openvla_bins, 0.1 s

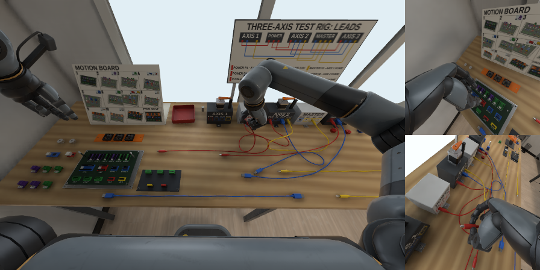R 189 -48 590, -32 44 84, 93 29 20, 0, tips 16 36 107, 25 56 109, 6 45 63, -14 43 56. L -398 -62 402, 25 62 75, 88 18 -44, 20, tips 16 -28 124, 25 -65 124, 6 -65 124, -13 -41 66. Base. Camera 559, 0 -62 -78

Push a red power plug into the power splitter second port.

139 137 138 126 134 138 0 128 127 129 128 129 129 128 128 128 128 128 128 128 128 128 128 128 128 52 128 128 128 128 128 128 128 128 128 128 128 128 128 128 128
